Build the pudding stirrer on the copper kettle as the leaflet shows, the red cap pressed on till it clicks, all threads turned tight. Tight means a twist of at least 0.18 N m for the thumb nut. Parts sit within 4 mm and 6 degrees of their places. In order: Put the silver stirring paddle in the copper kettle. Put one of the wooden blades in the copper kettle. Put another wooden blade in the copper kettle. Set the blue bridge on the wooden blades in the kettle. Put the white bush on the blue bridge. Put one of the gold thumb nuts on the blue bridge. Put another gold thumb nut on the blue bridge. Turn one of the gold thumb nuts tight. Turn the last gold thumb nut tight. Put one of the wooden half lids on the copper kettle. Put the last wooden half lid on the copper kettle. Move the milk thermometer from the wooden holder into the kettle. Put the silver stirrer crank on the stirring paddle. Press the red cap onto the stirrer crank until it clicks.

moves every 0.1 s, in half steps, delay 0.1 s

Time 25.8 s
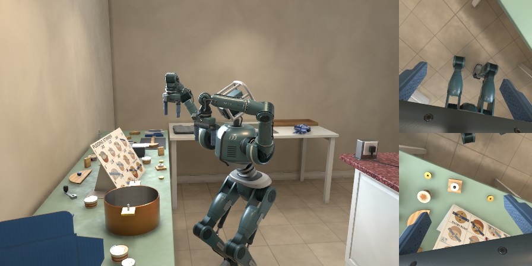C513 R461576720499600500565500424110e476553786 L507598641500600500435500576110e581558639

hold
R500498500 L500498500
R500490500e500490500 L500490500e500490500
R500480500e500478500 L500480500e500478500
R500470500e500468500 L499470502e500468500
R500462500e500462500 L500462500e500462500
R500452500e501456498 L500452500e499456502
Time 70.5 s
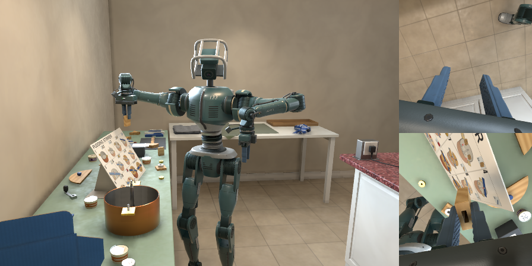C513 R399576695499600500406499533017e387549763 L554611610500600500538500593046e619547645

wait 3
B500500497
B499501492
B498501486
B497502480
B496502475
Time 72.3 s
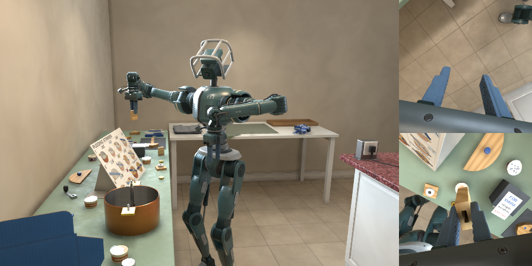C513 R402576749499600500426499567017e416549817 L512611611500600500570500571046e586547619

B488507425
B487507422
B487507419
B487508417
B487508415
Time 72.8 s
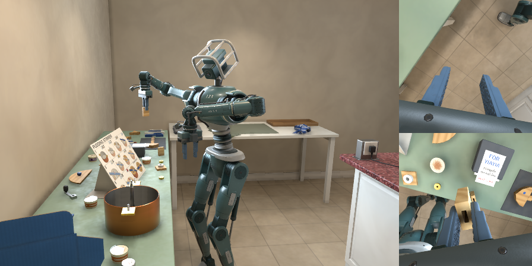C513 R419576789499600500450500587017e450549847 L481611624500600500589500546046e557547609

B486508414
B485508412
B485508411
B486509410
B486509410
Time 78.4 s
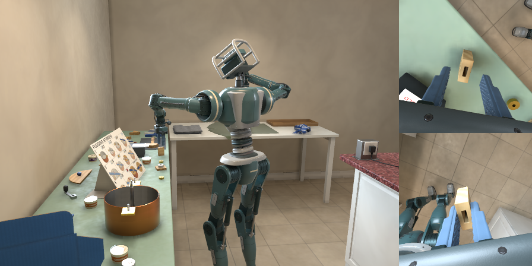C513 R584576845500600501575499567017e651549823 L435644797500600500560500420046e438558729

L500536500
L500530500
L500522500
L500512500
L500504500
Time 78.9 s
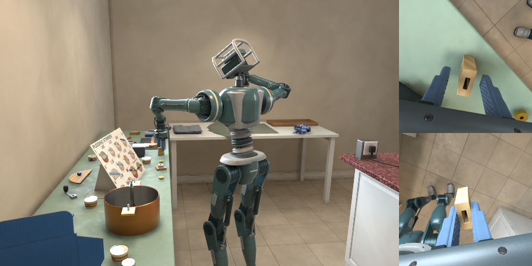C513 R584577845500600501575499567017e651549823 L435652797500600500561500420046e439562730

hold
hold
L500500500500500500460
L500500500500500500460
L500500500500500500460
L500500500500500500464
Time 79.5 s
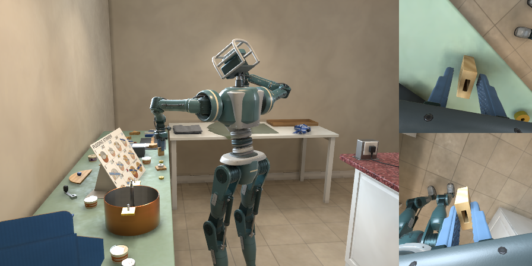C513 R584576845500600501575499567017e651549823 L435652797500600500560500420027e439562730

hold
hold
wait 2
L500494500
L500482500
L500460500
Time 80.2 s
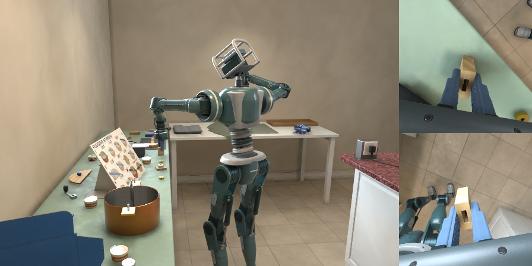C513 R584576845500600501575499567017e651549823 L435651797500600500560500420017e439562730

L500434500e495460486
L506414498500498500500e494450485
L514404495499494498500e494448479
L526402488499484498500e495446474
L541404482500474500500e497444472
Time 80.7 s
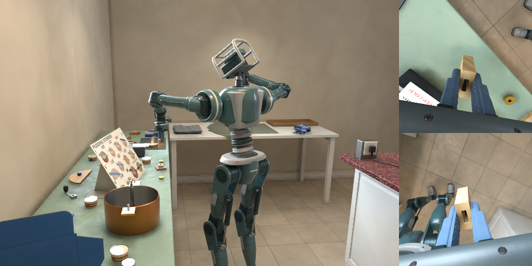C513 R584577845500600500575499567017e651549823 L436631796500600500563500422017e437550725

L558410474498464501500e499444468
L572418469498458501500e501448472
L573428471500456500500e505452476
L564442475500460500500
L547458480499470498500
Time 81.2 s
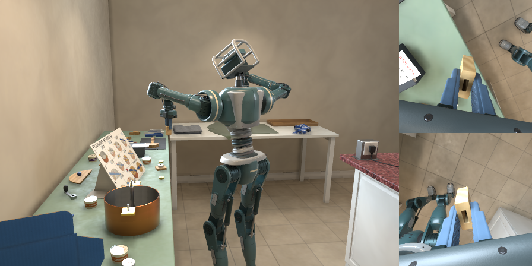C513 R584577845500600500575499567017e651549823 L454609789499600500587501451017e438536718

L530472487499480498500
L517486492499490498500
L508494497500496500500
hold
hold
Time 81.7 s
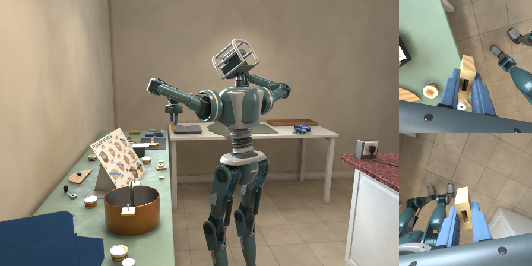C513 R584576845500600501575499567017e651549823 L458604787500600500591500459017e438534716

hold
B499501500
B496503500
B492507500
B487512500
B483516500
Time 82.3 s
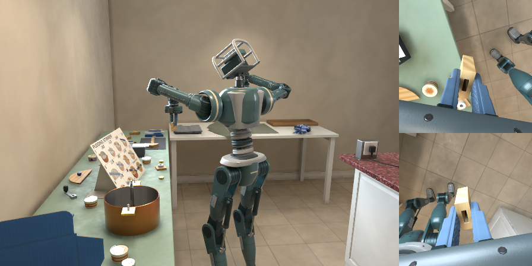C513 R584577842500600500575500567017e650549820 L458605783500600499591500459017e438534713

L499500498 B479519500
B475522500
B471526500
B467529500
B465531500
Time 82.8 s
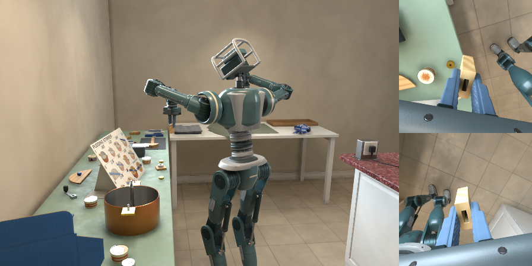C513 R582577823500600500575500567017e648549801 L456605765500600500591500459017e436534694

B462533500
B460536499
B458538499
B457539500
B455539500
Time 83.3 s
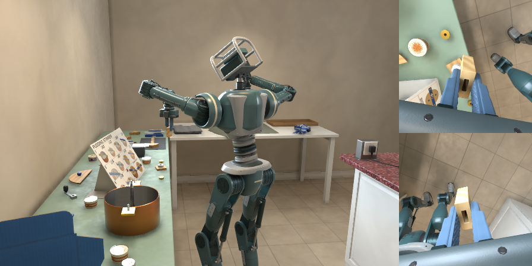C513 R580576795500600501575499567017e646549773 L454605737500600500591500459017e433534667

B455540500
B455540500
B455540500
B455540499
B457539499
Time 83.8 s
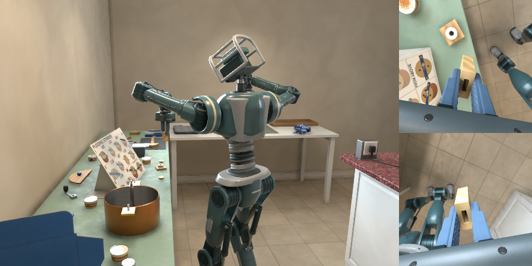C513 R577576764500600501575499566017e643549742 L451605706500600500591500459017e431534635

B459537500
B461535500
B463533500
B466530500
B469527500
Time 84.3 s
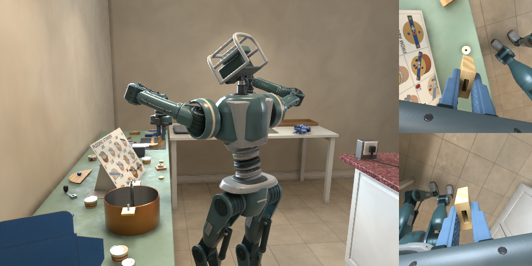C513 R574576737500600501575499566017e641549715 L448605679500600500591500459017e428534608

B472525500
B476522500
B480518500
B484514500
B488510500
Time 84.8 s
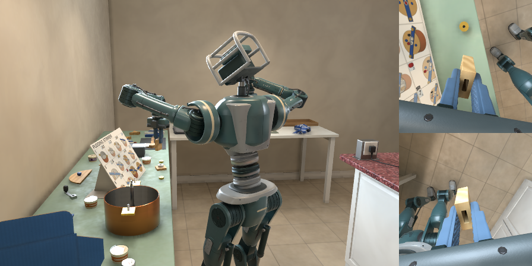C513 R573576721500600501575499566017e639549699 L447605663500600500591500459017e426534593

B493506500
hold
B499503503
B497507508
B493512514
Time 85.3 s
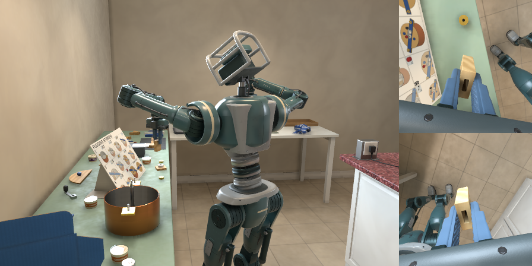C513 R571577718500600500574500567017e637549696 L446605659499600499591500460017e426534588

B490517520
B488522526
B486526530
B484529534
B482531538
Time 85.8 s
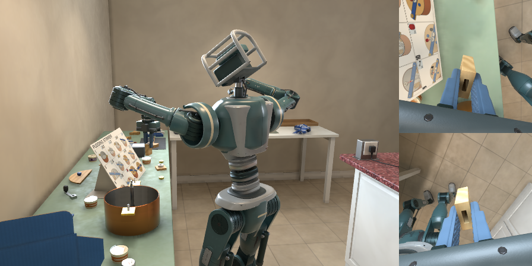C513 R551577705500600500566499575017e622549692 L433605633500600500595500470017e421534564

B481534542
B480536544
B479537545
B478538546
B478538546
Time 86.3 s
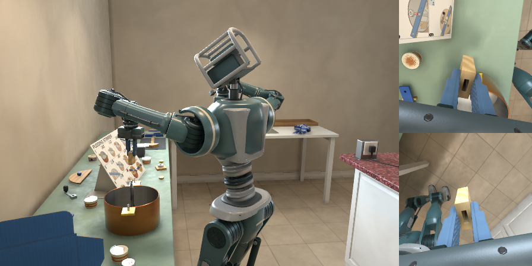C513 R527577686500600501555499584017e597549682 L421605597500600500599500484017e420534524

B479538545
B480536544
B481534542
B482532539
B483530536
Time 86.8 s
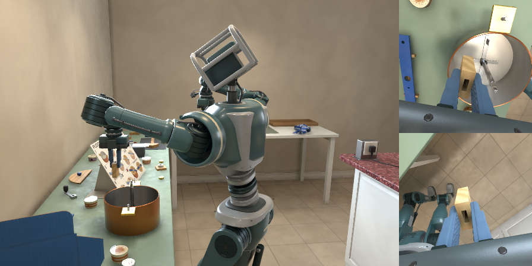C513 R505576662500600501541499591017e575549669 L414605557500600500600500500017e424534485

B485526532
B488522527
B491518521
B493513516
B495509510
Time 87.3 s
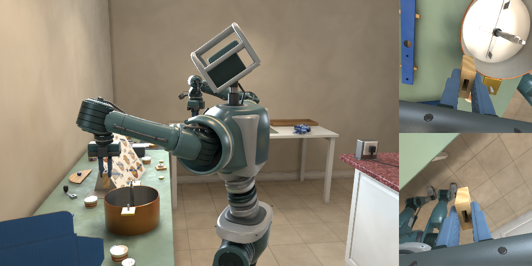C513 R494576646500600501533499595017e563549659 L413605534500600500600500509017e429534462

B498504505
hold
hold
hold
hold
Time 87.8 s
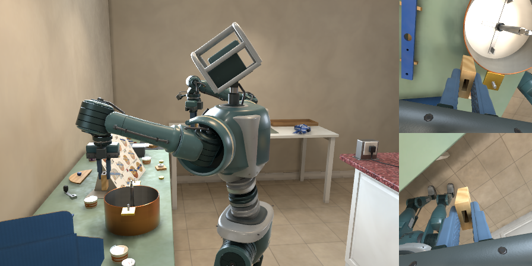C513 R493577645500600501532499595017e562549658 L413605532500600499600500510017e430534460

hold
hold
hold
L510502503
L525504505
L545508509
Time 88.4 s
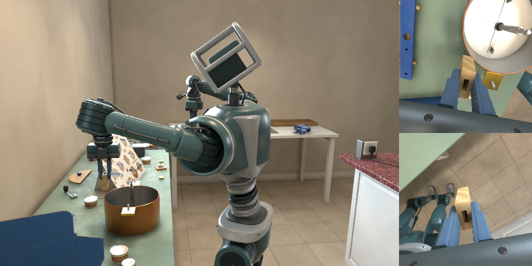C513 R493576644500600501532499595017e562549658 L415605532500600499600500510017e430534460

L564512512
L581524516
L583536516e497494525
L560552513e493506527
L533560508500500500500
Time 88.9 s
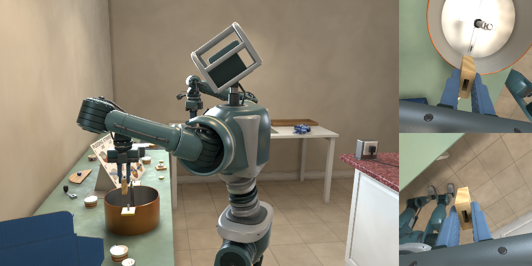C513 R493577645500600501532499595017e562549658 L433612536500600499600500510017e429534465

L512552503
L504534500
L500516500
hold
hold
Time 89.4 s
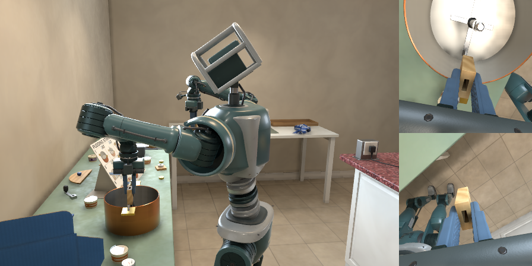C513 R493576644500600501532499595017e562549658 L435621536500600500600500510017e428538467

hold
L498512500
L498528500
L500546500
L500556498500500498500
L500556498e492528513
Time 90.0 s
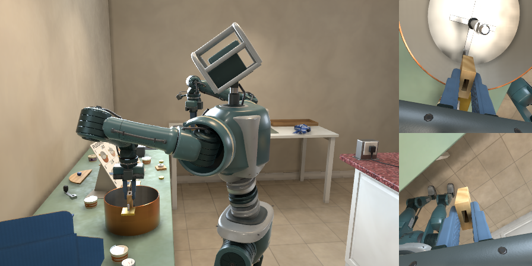C513 R493576644500600501532499595017e562549658 L435631536501600499600499510017e426542469

L500550500502502500500e493524511
L500536500e497514508
L500526500
L498518500500500500500
L500516500
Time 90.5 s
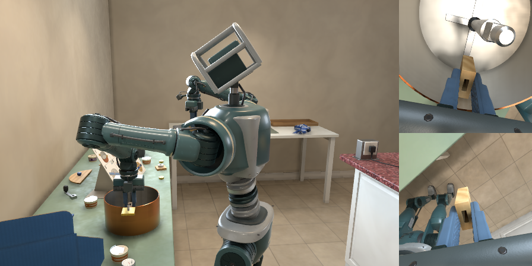C513 R493576644500600501532499595017e562549658 L435638536501600500600499509017e425546471

hold
hold
hold
L500510500
L500522500
L500532500
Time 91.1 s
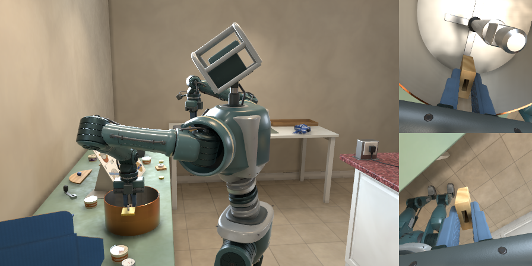C513 R493576644500600501532499595017e562549658 L435641536501600500600499509017e425548472

L498536500
L500530500
L500520500
hold
hold
